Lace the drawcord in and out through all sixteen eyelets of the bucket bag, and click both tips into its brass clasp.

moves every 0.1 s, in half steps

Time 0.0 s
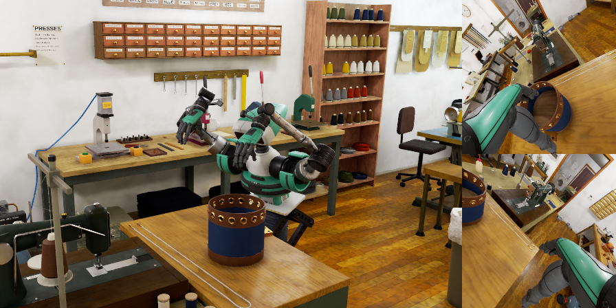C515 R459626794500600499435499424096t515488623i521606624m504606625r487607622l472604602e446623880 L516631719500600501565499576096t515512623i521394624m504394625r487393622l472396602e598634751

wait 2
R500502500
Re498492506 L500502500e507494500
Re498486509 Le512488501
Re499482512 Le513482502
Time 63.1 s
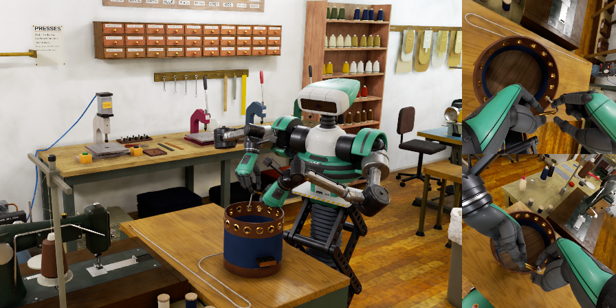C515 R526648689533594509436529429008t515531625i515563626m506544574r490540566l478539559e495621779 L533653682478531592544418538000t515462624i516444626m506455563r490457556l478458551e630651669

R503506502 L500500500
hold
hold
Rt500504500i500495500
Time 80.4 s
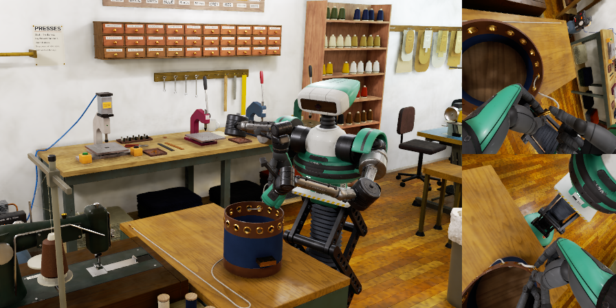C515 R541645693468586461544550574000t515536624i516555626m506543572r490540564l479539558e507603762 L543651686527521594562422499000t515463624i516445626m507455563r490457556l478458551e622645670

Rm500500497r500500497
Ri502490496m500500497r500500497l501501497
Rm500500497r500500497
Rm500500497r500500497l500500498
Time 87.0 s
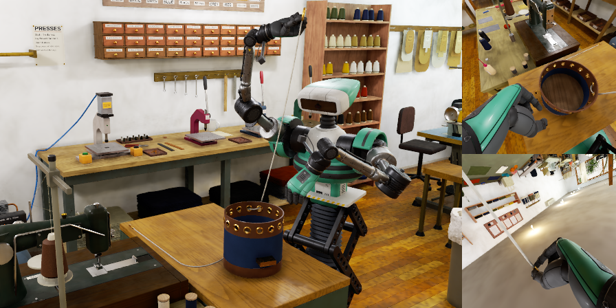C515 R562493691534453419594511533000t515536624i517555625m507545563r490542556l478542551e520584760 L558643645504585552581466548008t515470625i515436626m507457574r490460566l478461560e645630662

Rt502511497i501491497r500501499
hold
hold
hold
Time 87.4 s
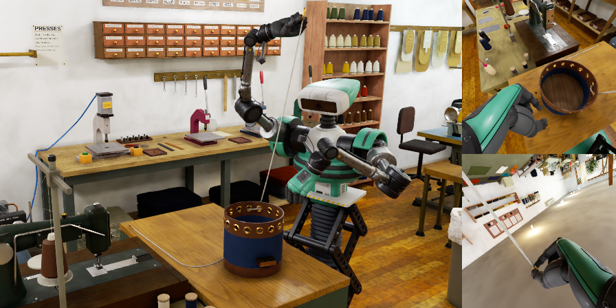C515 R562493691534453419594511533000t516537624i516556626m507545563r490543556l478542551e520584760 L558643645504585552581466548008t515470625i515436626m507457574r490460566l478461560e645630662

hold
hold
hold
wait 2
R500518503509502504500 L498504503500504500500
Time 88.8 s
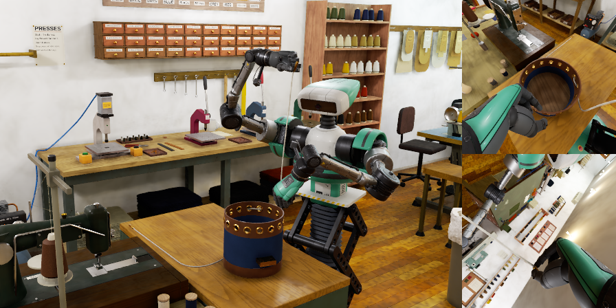C515 R557536692517505402598512518000t516537624i516555626m507545563r490543556l478542551e501595777 L551650654519584550592466521008t515470625i515436626m507457574r490460566l478461560e636633663

R493622502540524507500 L478518526502524501500
R492622504538526506500 L479516527502524501500
R493622502535526507500 L481518528500524503500
R494622501534526505500t500510497e487508538 L482518527499524502500
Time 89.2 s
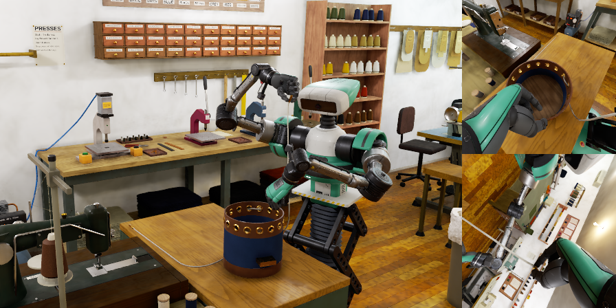C515 R554564693498532405599514502000t516537624i516555626m507545563r490543556l478542551e497598787 L547654659527584547595468504008t515470625i515436626m507457574r490460566l478461560e630634664

R496622499533528503500 L482516527499524502500
R496622502532528501500 L482514527500524503500
R496624502529528502500e494508518 L484516528500524503500
R494624501528528503500e497504510 L484516528499524502500
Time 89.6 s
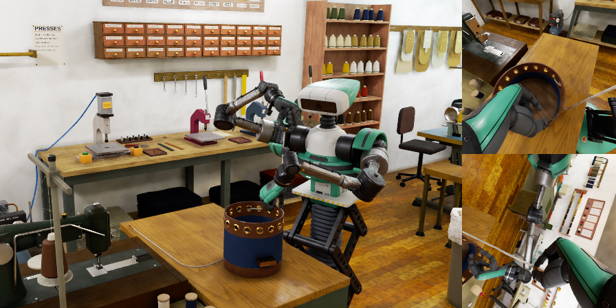C515 R552591693478552417597517485000t515537624i516555626m507545563r490543556l478542551e495600792 L543658665533585541594469487008t515470625i515436626m507457574r490460566l478461560e624635666

R494624501527528501500e498504506 L484516528499524502500
R496624502526528499500 L485514526500522503500
R498626503524530501500 L487516528500522503500
R498626503524530501500 L487514528500522503500
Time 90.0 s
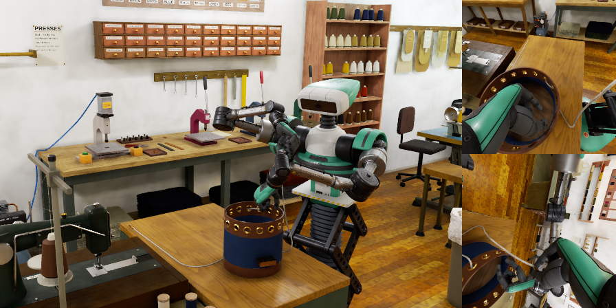C515 R550619694462566435592522468000t515537624i516555626m507545563r490543556l478542551e494602792 L540661670538586535591471471008t515470625i515436626m507457574r490460566l478461560e619636669

R496626502523530500500e501510478 L485516526499522502500
R496626502521530499500 L485516526499522502500
R496624502521528499500 L488514526500522503500
R496622505520528500500 L488512526500522503500
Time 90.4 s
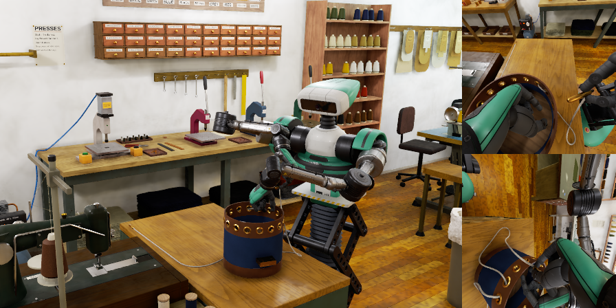C515 R549649695449576459582529451000t515537624i516555626m507545563r490543556l478542551e494605786 L537665676542586527585472455008t515470625i515436626m507457574r490460566l478461560e614637671

R496614505517526500500e506524459 L488514526500520503500
R498590503513520500500 L491510518499514502500
R498560503508514499500 L495506514499510502500
R500530503504506501500 L498502506
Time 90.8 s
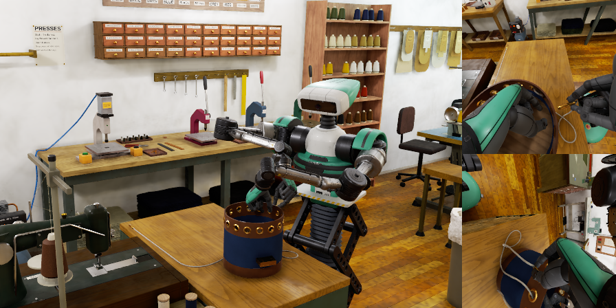C515 R548666696444578472575533443000t515537624i516555626m507545563r490543556l478542551e495610780 L535667680544587522581473447008t515470625i515436626m507457574r490460566l478461560e610638673

hold
L500500500
R500498500
hold
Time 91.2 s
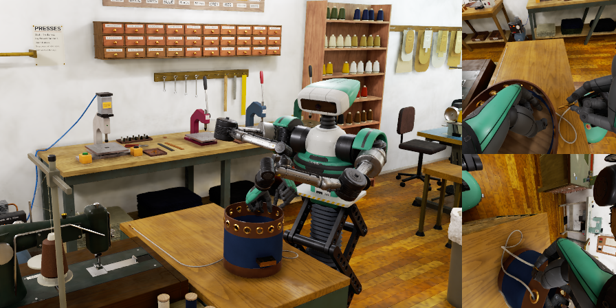C515 R548667696444578473575534443000t515537624i516555626m507545563r490543556l478542551e496611779 L535667680544587522580473447008t515470625i515436626m507457574r490460566l478461560e610638673

hold
hold
hold
hold
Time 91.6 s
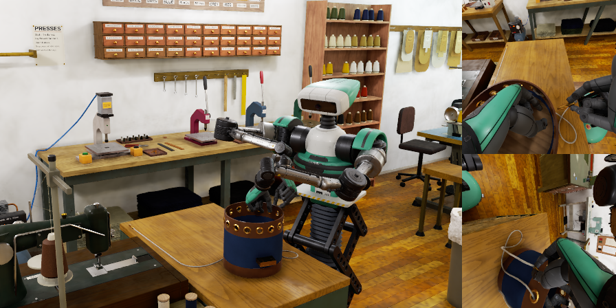C515 R548667696444578473575534443000t515537624i516555626m507545563r490543556l478542551e496611779 L535667680544587522580473447008t515470625i515436626m507457574r490460566l478461560e610638673

hold
hold
hold
hold
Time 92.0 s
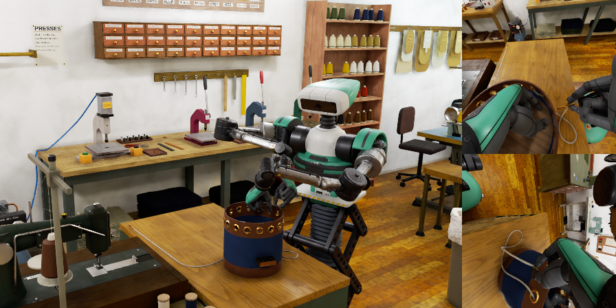C515 R548667696444578473575534443000t515537624i516555626m507545563r490543556l478542551e496611779 L535667680544587522580473447008t515470625i515436626m507457574r490460566l478461560e610638673

hold
hold
hold
hold
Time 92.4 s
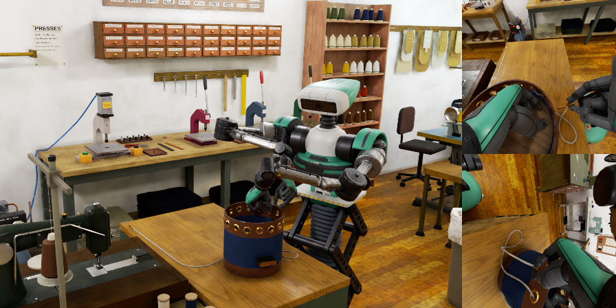C515 R548667696444578473575534443000t515537624i516555626m507545563r490543556l478542551e496611779 L535667680544587522580473447008t515470625i515436626m507457574r490460566l478461560e610638673

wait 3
R498500499
R493500492 L502500504502500501500
R488500486499498502500 L505504506
R484500478 L507506508502502501500
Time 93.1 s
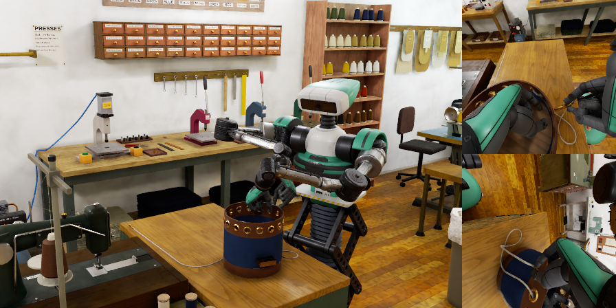C515 R546667695444578472575534443000t515537624i516555626m507545563r490543556l478542551e496611779 L536667681543587523580474447008t515470625i515436626m507457574r490460566l478461560e611639673

R482500474 L507506508
R482498474 L506504505
R484498478 L506504505
R491500488
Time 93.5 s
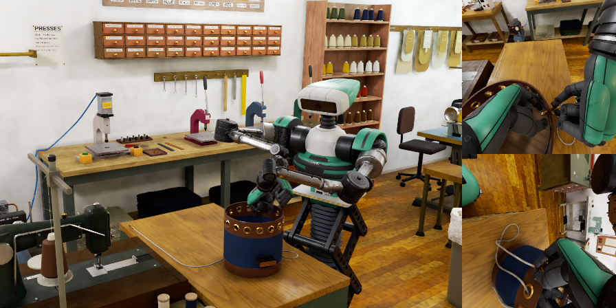C515 R543667690444578472575534444000t515537624i516555626m507545563r490543556l478542551e496612778 L537668682543587523580475446008t515470625i515436626m507457574r490460566l478461560e613640673

R498500496
hold
hold
Lt500496500i500505500
Lt500494500i501507500
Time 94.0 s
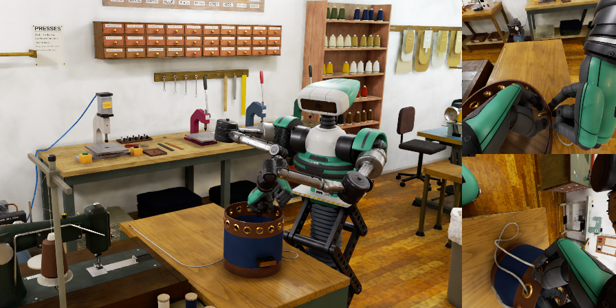C515 R542667689444578472575534444000t515537624i516555626m507545563r490543556l478542551e496612777 L537669682543587523580474446007t515469625i515437626m507457574r490460566l478461560e613640673

Li501507500
Lt500494500i501507500
Lt500495500i501507500
Lt501497499i501505498
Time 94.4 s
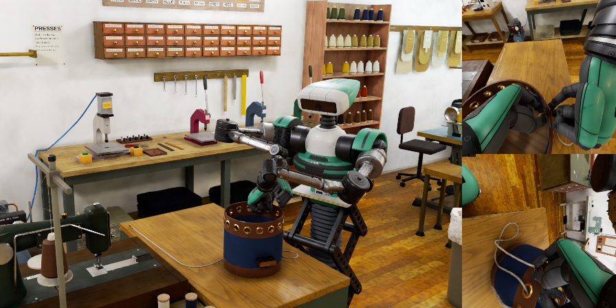C515 R542667689444578472575534444000t515537624i516555626m507545563r490543556l478542551e496612777 L537669682543587523580474446000t515464625i516443627m507457574r490460566l478461560e613640673

Lt501493497i502509496m500500499r500500498l501500499
Lt501487495i502512495m500500497r500500497l501500497
L502500501t501485495
Li502512495m500500497r500500497
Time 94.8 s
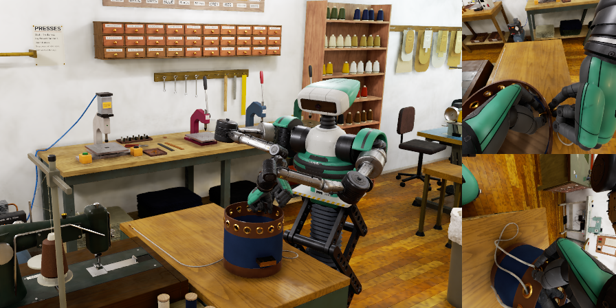C515 R542667689444578472575534444000t515537624i516555626m507545563r490543556l478542551e496612777 L537669682543587523580474446000t515463624i516444626m507457571r490460564l479461557e613640673

Lt501488496m500500497r500500497l501500497
Lm500500497
Lm500500497r500500497
Rt501507498i501492498 Lm500500497r500500497l500500498
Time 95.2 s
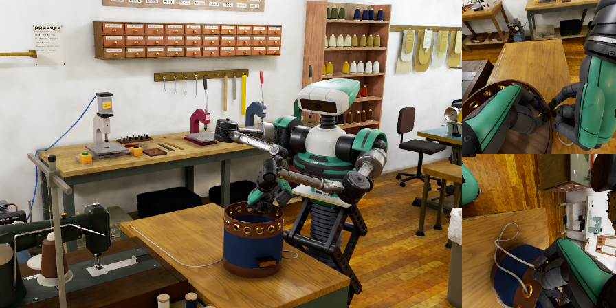C515 R542667689444578472575534443000t515537624i516555626m507545563r490543556l478542551e496612777 L537669682543587523580474446000t515463624i517444626m507457568r491460561l480461555e613640673

Rt500503499i500497499
Rt500499500i500501500 Lm500500497r499499497l500499498
Rt500498500
Rt500498500i500502500
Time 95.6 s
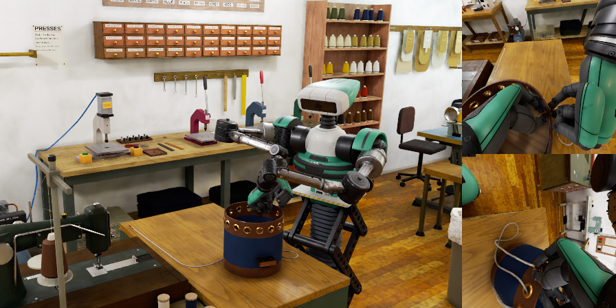C515 R542667689444578472575534444001t515536624i516557626m507545563r490543556l478542551e496612777 L537669682543587523580474446000t515463624i517444626m507457565r490459557l479460552e613640673

Rt500497500i500502500 Lm500499498r500499499l500499499
Rt500497500i499503500
Rt500498500 L500500500
Lt502488496m500499499r500498499l500499499
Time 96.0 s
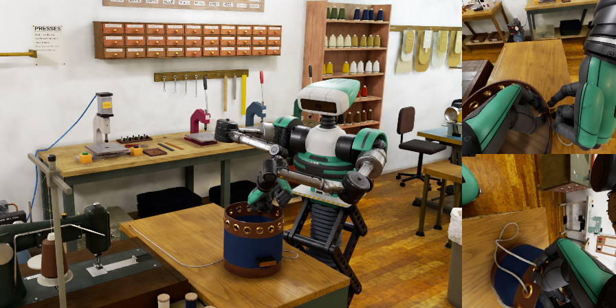C515 R542667689444578472575534443005t515532624i516560626m507545563r490543556l478542551e496612777 L537669682543587523580474446000t515463624i517444626m507456563r490459557l479459551e613640673

hold
hold
Ri500501499m500500502r500499502l500499501
Rm500498506r500498506l501497503
R502496504i500501500m500499504r500499504l500499504 L494498491
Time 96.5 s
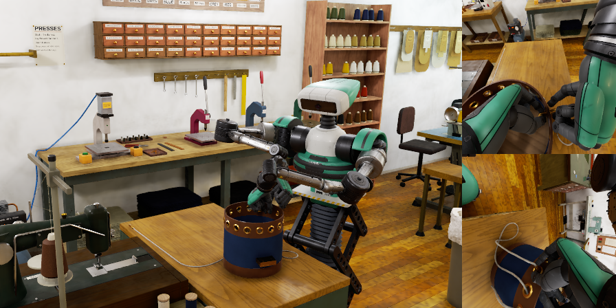C515 R542667689444578472575534444005t515532624i516561625m507544566r490541559l478540553e496612777 L537669682543587523580474446000t515463624i517444626m507455562r490457556l478458551e613640673

R507494508m500499507r500497504l500499503 L488498483
R508492509r500499505l500499506 L486498479
R510490507m499500505 L485498476
R510488507m499500503 L484494478
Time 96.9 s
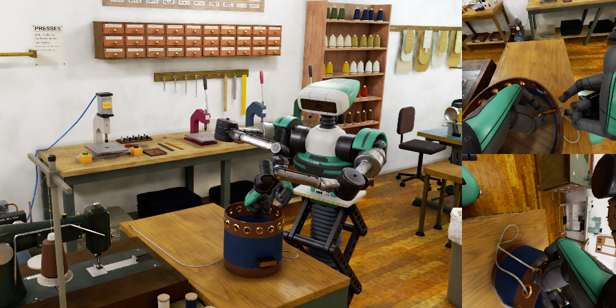C515 R544665691444578472575534443005t515532624i516561626m506544572r490540564l478539559e496611778 L534668677543587523580475446000t515463624i517444626m507455562r490457556l478458551e609637674

R511488508r500500502 L486492479
R510488507m500500502r500500501 L486494482
R508490506 L488498483t503488496
R505494504 L493500490
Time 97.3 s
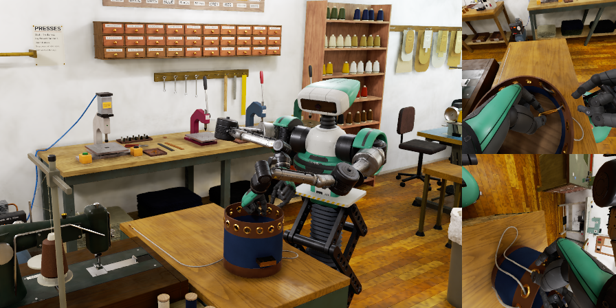C515 R546663692444578472575534443005t515532624i516561626m506544574r490540566l478539559e496610778 L531668673543587523580475446000t515463624i517444626m507455562r490457556l478458551e604634677

hold
hold
hold
hold
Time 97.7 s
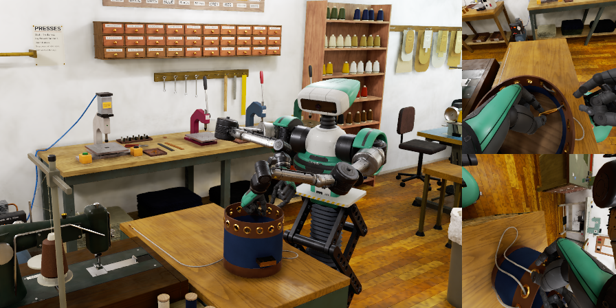C515 R546663692444578472575534443005t515532624i516561626m506544575r490540566l478539559e496610778 L531668673543587523580474446000t515463624i517444626m507455562r490457556l478458551e604633677

hold
hold
hold
L500498500
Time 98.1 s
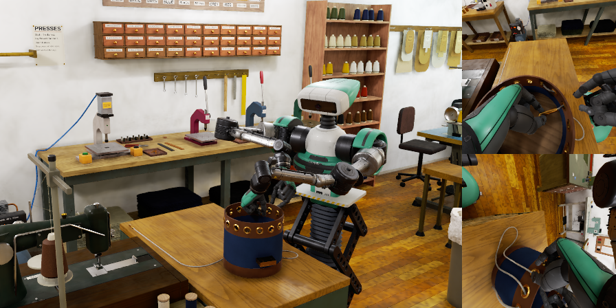C515 R546663692444578472575534444005t515532624i516561626m506544575r490540566l478539559e496610778 L531668673543587523580474446000t515463624i517444626m507455562r490457556l478458551e604633677

hold
hold
hold
Lt504488496
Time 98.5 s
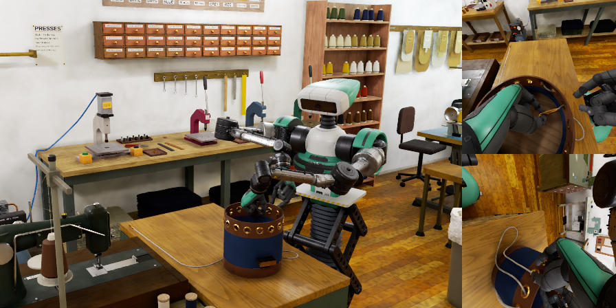C515 R546663692444578472575534444005t515532624i516561626m506544575r490540566l478539559e496610778 L531668673543587523580475446000t515463624i517444626m507455562r490457556l478458551e603633677

hold
hold
hold
Rt500498500i499502499 L491492488
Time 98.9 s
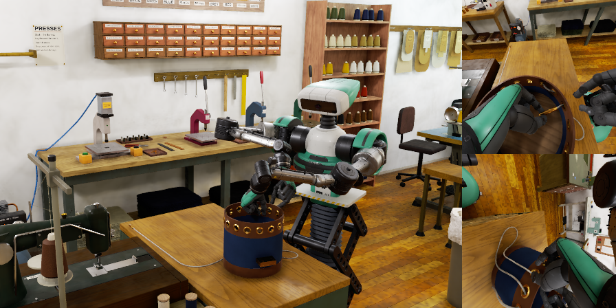C515 R546663692444578472575534444005t515532624i516561626m506544575r490540566l478539559e496610778 L531668673543587523580475446000t517463624i517444626m507455562r490457556l478458551e603633677

R501496498501502498500e501494498 L484486478500496500500
R498488493500514493500i500502500e504490495 L492484481502482494500e487476508
R496480489501528486500e505492494 L507488488505468486500e513492490
R496474485500534480500e503492492 L516484489508458483500
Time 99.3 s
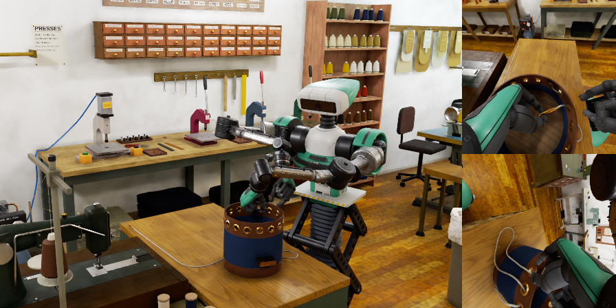C515 R545660691446582480569529434008t514530624i516563625m506544575r490540566l478539559e497609777 L530664669544584532586470459000t517463624i517444626m507455562r490457556l478458551e601629678

R496478485501536478500 L520488493510452483500
R493476482503538477500 L519484492510450483500
R490474483501540476500 L519482492509450482500
R492476484501538476500 L519486495509450482500
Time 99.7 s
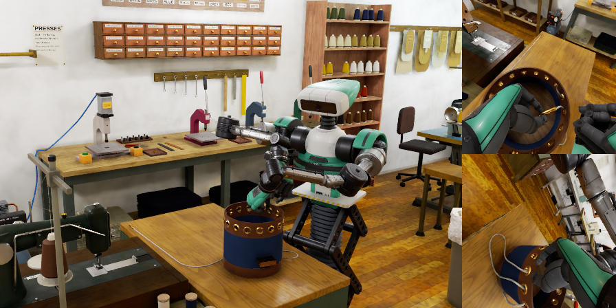C515 R544656688458591494552519417008t514530624i516563626m506544575r490540566l478539559e498608775 L534661668539575553591460489000t517463624i517444626m507455562r490457556l478458551e610633672

R492478484501538476500 L519486495509450482500
R492476484503538477500 L520486493510450483500e549508479
R490478483503538477500 L520486493510450483500
R492478481501536476500 L524486495510450483500
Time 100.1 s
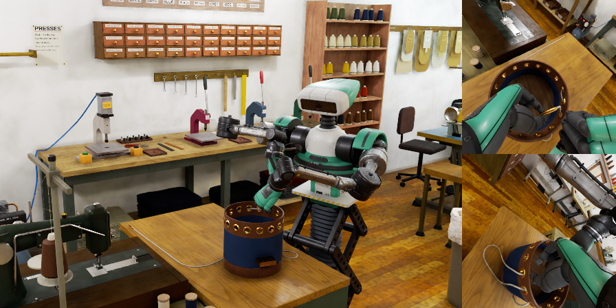C515 R543652685473596504533513406008t514530624i516563626m506544575r490540566l478539559e498608774 L537658668527568568585450515000t517463624i517444626m507455562r490457556l478458551e620635668

R490480483501536476500 L522490497509450484500
R489480482501538476500 L522488497509450484500
R487480480503538477500 L524490498510450483500t501488496
R489482479504536475500e503492492 L524492501510450483500
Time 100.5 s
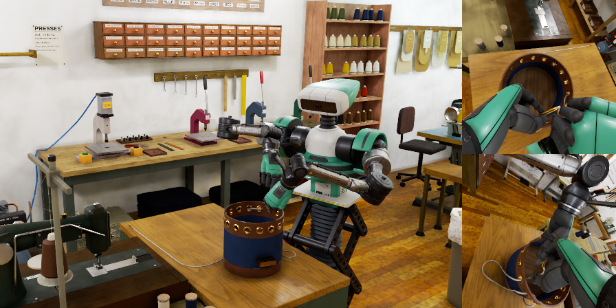C515 R542648681493599510508511401008t514530624i516563626m506544575r490540566l478539559e499608773 L541655668507561579568439540000t517463624i517444626m507455562r490457556l478458551e631638665

R490484480504536475500 L526494502509450484500
R489488479503536477500 L526494505511450486500
R487492478503536477500 L526496505512452487500
R487492478503534477500 L525496507512454487500
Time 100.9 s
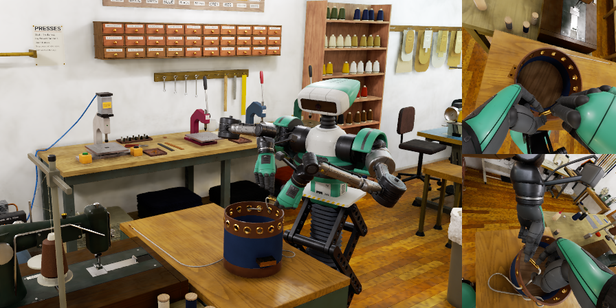C515 R540645676516598511481514403008t515530624i516563626m506544575r490540566l478539559e500608771 L546654669481554582540428557000t516463624i517444626m507455562r490457556l478458551e642639663

R490496480503532480500 L522494507511458488500
R495506486501522486500 L516496505509470492500
R501516496500512493500 L510498503504484495500
R504524501500504497500 L503498502501494498500
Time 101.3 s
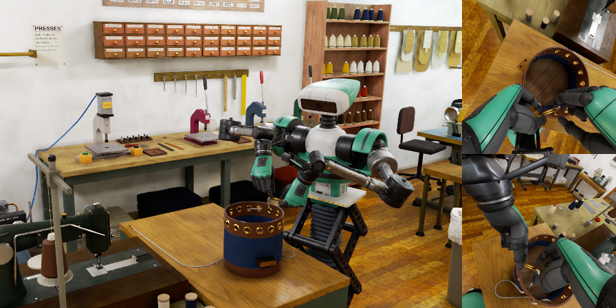C515 R540647673527596509469518407008t515530624i516563626m506544575r490540566l478539559e500610770 L549653669468552579525424560000t516463624i517444626m507455562r490457556l478458551e649640663

R508526503
R505518504
R502506501500500500500 L500500500
hold
hold
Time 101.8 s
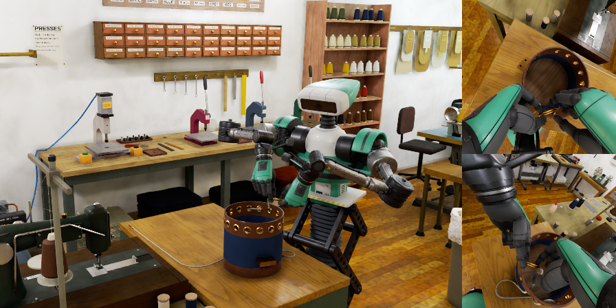C515 R540650674527596509469518407008t515530624i516563626m506544575r490540566l478539559e500611770 L549653670468552579525424560000t516463624i517444626m507455562r490457556l478458551e649640663

R498498499t500505500i500495500
R498498496
R500498497i500494500
Rt501504500i501494500
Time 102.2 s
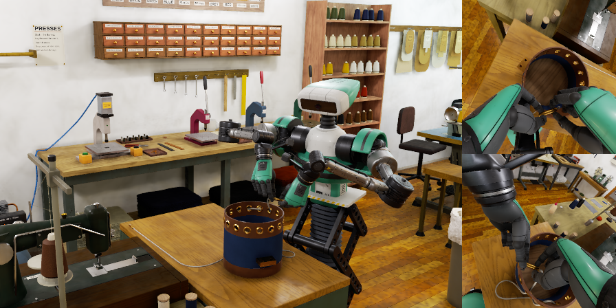C515 R540650673527596509469518407001t515535624i516558626m506544575r490540566l478539559e500611769 L549653670468552579525424560000t516463624i517444626m507455562r490457556l478458551e649640663

Rt501504500i501494500
Rt500504500i500499499
Rt500503499i500495498m500500499
Rt501507497i502491496m500500497r500501498l501501498
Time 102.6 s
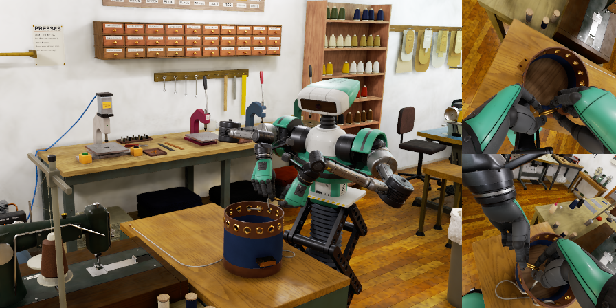C515 R540650673527596509469518407000t515536625i516557626m506544574r490540566l478539559e500611769 L549653670468552579525424560000t516463624i517444626m507455562r490457556l478458551e649640663

Rt501509497i502488496r500500497
Rt501509497m500500497l501501497
Rm500500497r500500497
Rm500500497r500500497l500500498
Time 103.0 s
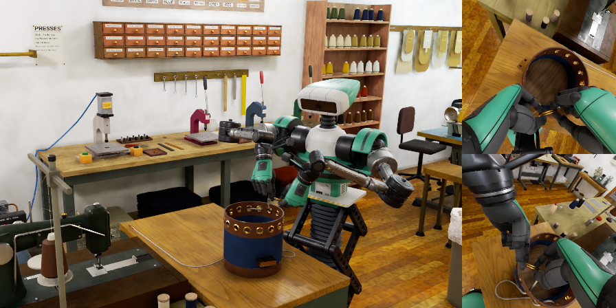C515 R540650673527596509469518407000t515536624i516555625m506544570r490540562l479540556e500611769 L549653670468552579525424560000t516463624i517444626m507455562r490457556l478458551e649640663

Rm500500497l500500498 Lt502491497i501509496
Rm500500497r500500497l500500498 Lt501497499i500503499
Lt500501500i500499500
Rt501510497m500500497r500501497l500501498 Lt500501500i500499500
Lt500502500i500498500
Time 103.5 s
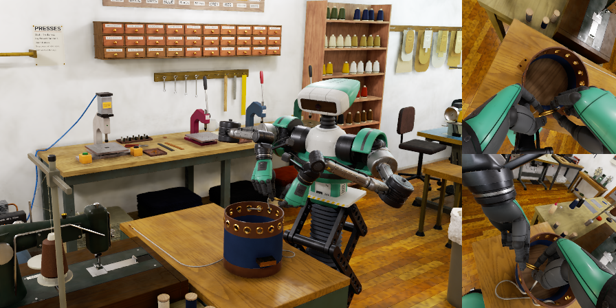C515 R540650673527596509469518407000t515536624i516555625m506544567r490540559l479540554e500611769 L549653670468552579525424560001t515465625i517443626m507455562r490457556l478458551e649640663

Rm500500497l500501498 Lt500502500i500498500
Rm500500497r499501498l500501498 Lt500505500i499494500m500500502r500501501l500501501
Lt500505500r500501502
Lt500503500m500501507r500502506l501502505
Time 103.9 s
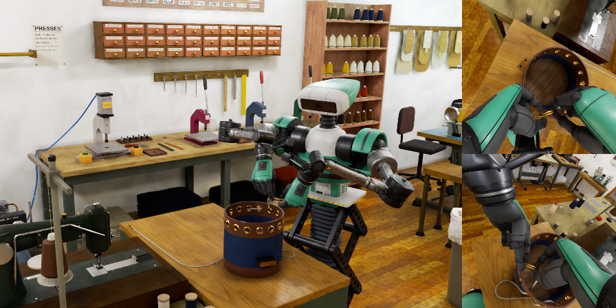C515 R540650673527596509469518407000t515536624i516555625m506544563r490541556l478542551e500611769 L549653670468552579525424560008t515469625i516438626m507455564r490458557l478459551e649640663

Rm500501499r500502499 Lm500503506r500501504l500501504
Li499500500m499501507l501501506
Lm499499504r500502503
L501498498m500499504r500502503l501501504
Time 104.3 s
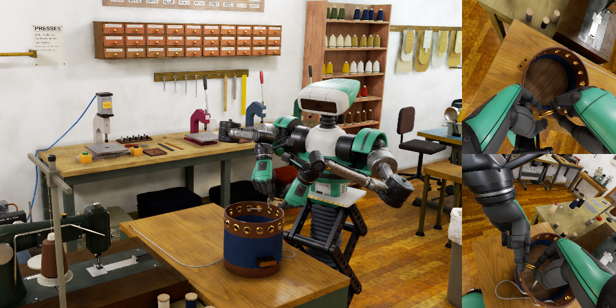C515 R540650673527596509469518407000t515536624i516555625m506545563r490543556l478542551e500611769 L549653670468552579525424560009t515470624i516436626m506457570r490459561l478460557e649640663

L506492489r500501503l500500502
L509486479m500500502r500500502l500500501
R498500499501496498500 L511486478501496498500m500500501
R497504498501490498500 L515492486504492495500r500500502e511488498
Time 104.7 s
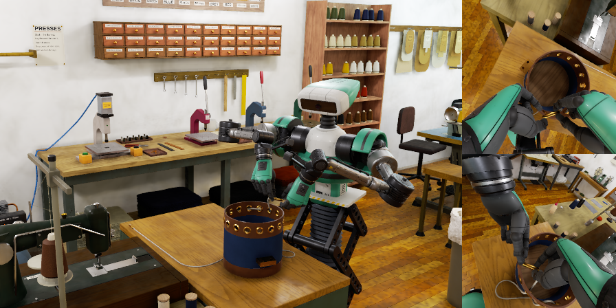C515 R540650673527596509469518407000t515536624i516555625m506545563r490543556l478542551e500612769 L550652667468551579525424560009t515470625i515437626m506456574r490461564l479461559e649639663

R489516494504476495500 L518510506508482489500r500499501
R484528491505462494500 L522528527515470484500
R480540493503452490500 L521544539517464480500
R482546494501446488500 L515550539516462482500
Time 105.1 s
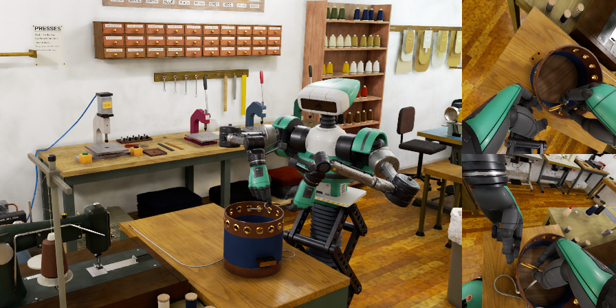C515 R537655672528594520495522403000t515536624i516555625m506545563r490543556l478542551e501618767 L554656670457548576504417555009t515470625i515437626m507456574r490460566l479461559e655639663

R484548498498446489500 L507552538515460484500
R490548503497448488500e510536483 L502552534515462486500
R495540506496460489500 L498542526513470490500
R499526504496472492500 L500528517508478493500
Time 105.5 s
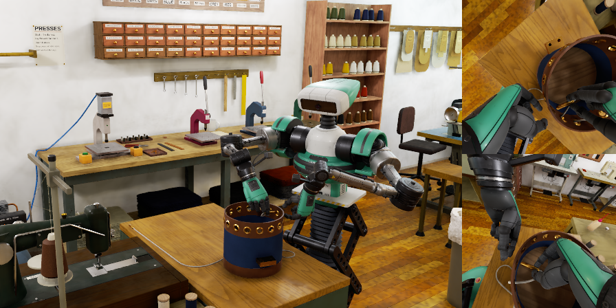C515 R535665672528592528532519407000t515536624i516555625m506545563r490543556l478542551e503626764 L554667677443546568482412544009t515470625i515437626m507456574r490460566l479461559e659643665

R500512503 L500510507
R499504502498496499500 L500504503501496498500
hold
hold
